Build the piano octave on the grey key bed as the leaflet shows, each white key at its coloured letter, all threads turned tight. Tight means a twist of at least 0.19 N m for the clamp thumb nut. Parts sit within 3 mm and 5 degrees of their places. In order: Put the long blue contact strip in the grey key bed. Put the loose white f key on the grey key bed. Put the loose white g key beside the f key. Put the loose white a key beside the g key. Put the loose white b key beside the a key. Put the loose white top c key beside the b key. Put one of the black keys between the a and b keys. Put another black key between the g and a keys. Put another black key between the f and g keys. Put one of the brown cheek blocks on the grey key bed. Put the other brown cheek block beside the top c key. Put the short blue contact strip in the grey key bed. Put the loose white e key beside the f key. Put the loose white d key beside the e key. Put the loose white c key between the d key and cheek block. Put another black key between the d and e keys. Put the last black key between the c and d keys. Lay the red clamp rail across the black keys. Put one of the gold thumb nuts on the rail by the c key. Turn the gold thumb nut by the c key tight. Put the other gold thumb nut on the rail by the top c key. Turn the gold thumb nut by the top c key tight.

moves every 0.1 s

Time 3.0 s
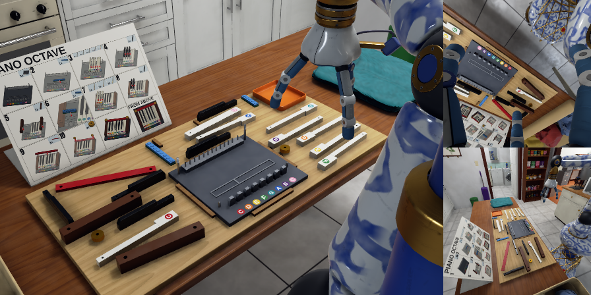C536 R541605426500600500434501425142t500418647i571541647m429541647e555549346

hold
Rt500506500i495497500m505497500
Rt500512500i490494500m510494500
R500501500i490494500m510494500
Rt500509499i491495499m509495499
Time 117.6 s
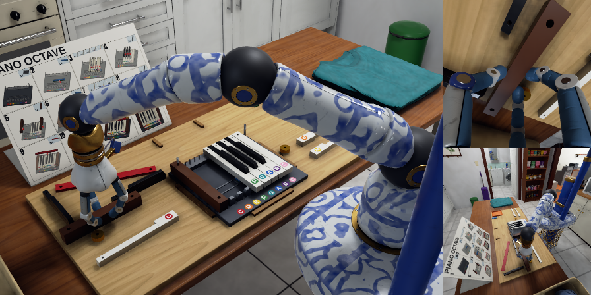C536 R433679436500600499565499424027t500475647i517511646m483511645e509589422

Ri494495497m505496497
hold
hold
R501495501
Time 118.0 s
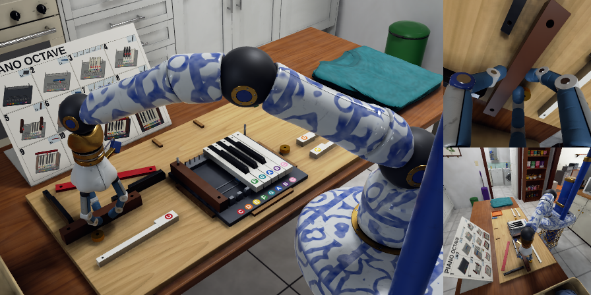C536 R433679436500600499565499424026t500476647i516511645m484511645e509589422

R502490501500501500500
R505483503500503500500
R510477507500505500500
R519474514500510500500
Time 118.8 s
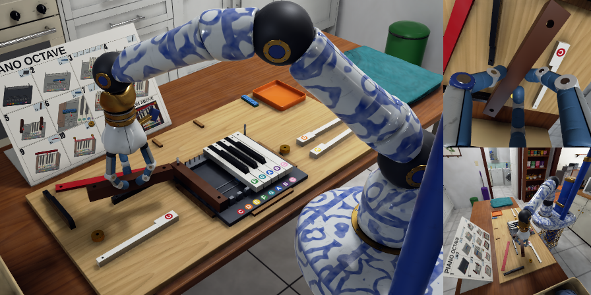C536 R451662448500600500538500408026t500476647i515511645m484511644e524570424

R548490532501524499500
R548493534501525499500
R548496534500525499500
R548498534500525498500
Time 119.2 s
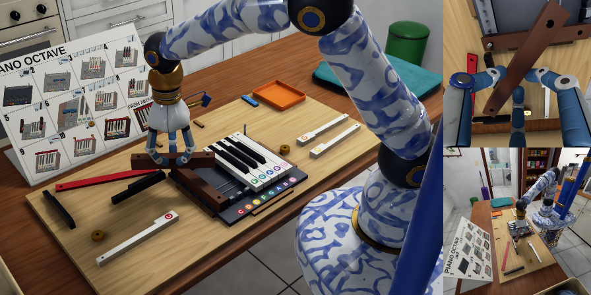C536 R473659462499600500502500400026t500476647i515511645m484511644e537560426

R548499534500525498500e521488505
R547499534501525499500e519490504
R548499533501525499500e519491506
R548500534500525499500e517492508
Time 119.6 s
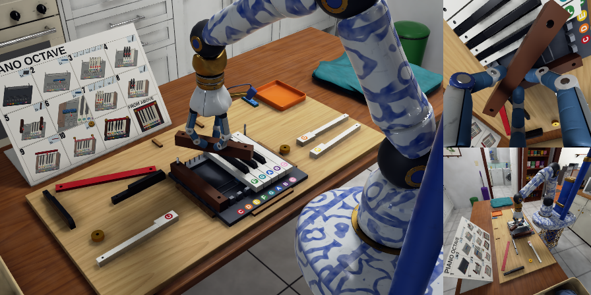C536 R494659476500600501464501407026t500476647i515511645m484511644e547555428

R547500533500524499500e514494508
R543500531501522499500
R539501527501520499500
R533503523501517499500
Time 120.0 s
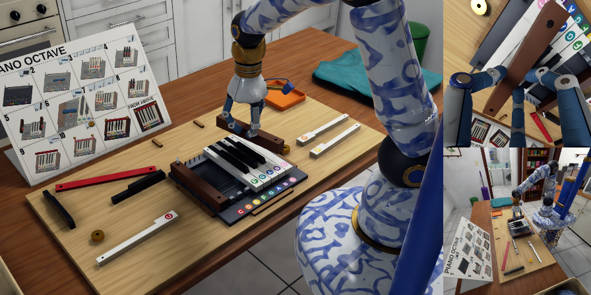C536 R514659489500600501435501424026t500476647i515511645m484511644e553552432

R524504518501513499500
R516505512500509499500
R510506507500505499500
R504504503
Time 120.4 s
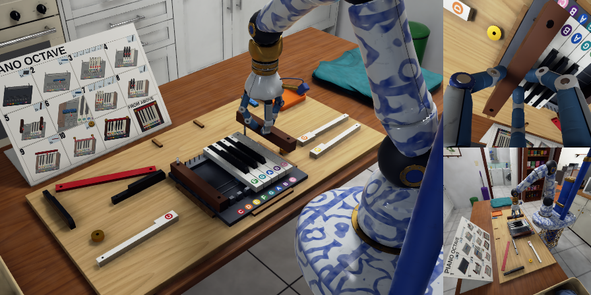C536 R522661494501600501425501434026t500476647i515511645m484511644e553553434

hold
hold
hold
R500501500502500498500
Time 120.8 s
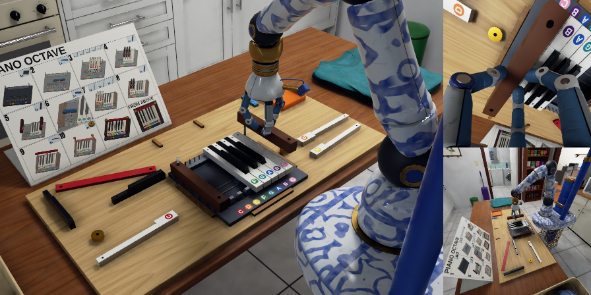C536 R523662494502600501424502435026t500476647i515511645m484511644e553553434

R500502500503500497500
R499504500
R500505500500500499500
R500505500
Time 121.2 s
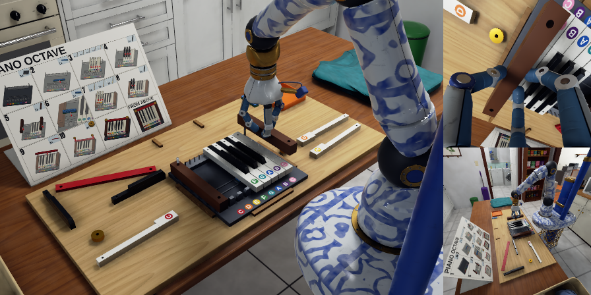C536 R523664495505600503425506435026t500476647i515511645m484511644e551554434

R500505499
R500505500
R500505500
R500505500
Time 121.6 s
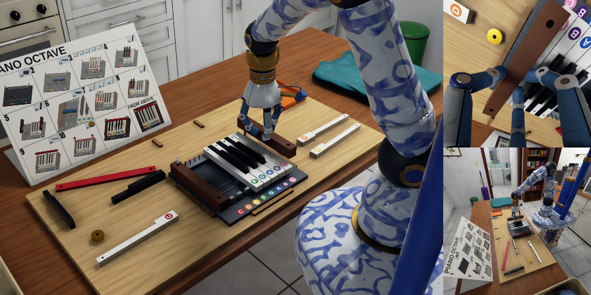C536 R522666494505600503425506435026t500476647i515511645m484511644e549554434

R500505500
R500505500
R500505500
R500505500
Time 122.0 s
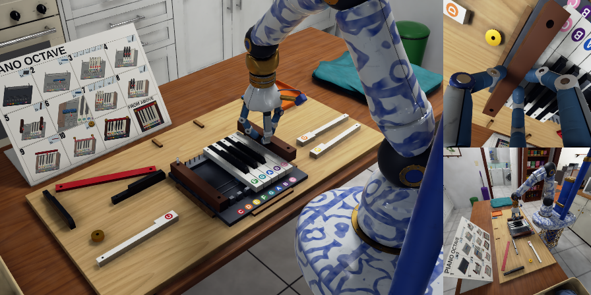C536 R522669494505600503425506435026t500476647i515511645m484511644e548555435

R500505500
R500505500
R501505500
R501505500
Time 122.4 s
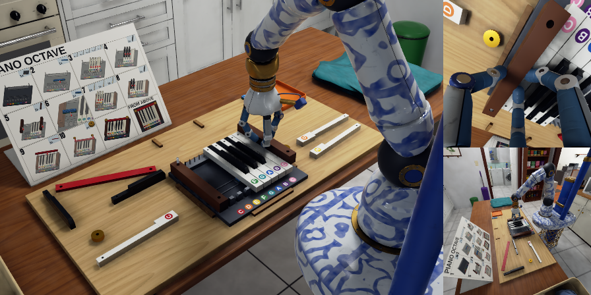C536 R523671494505600503425506435026t500476647i515511645m485511644e547556436

R500505500
R500505500
hold
hold
Rt500507498i496495498m503496499
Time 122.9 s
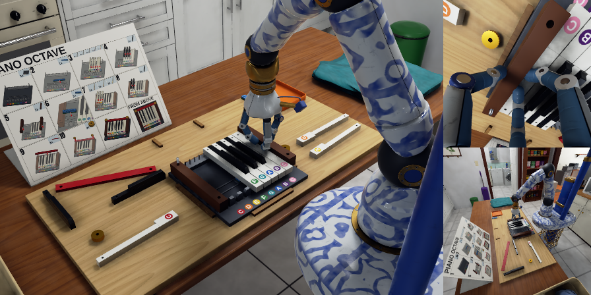C536 R523673494505600503425506435026t500476647i515511645m485511644e546557437

Rt500503499i498498499m501498500
Rt500499500i501500500m499500500
Ri501501500m499501500
Rt500498500i502501500m498501500
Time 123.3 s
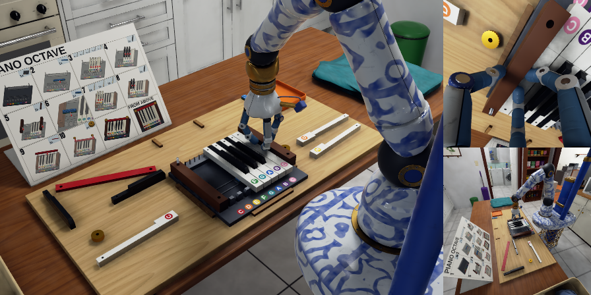C536 R523673494505600503425506435028t500474647i516512645m484512645e546556437

Rt500498500i502501500m498501500
Rt500498500i503501500m497501500
Ri505502500m497501500
Ri505501501m496501501
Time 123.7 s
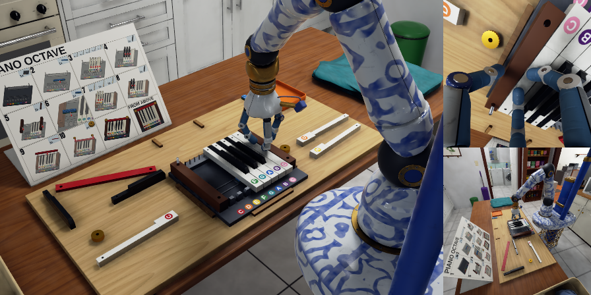C536 R523673494505600503425506435034t500472647i519513645m481513645e546556436

Ri505501501m496501501
Rm496501501
Ri503500501
Rm498500501e497501497
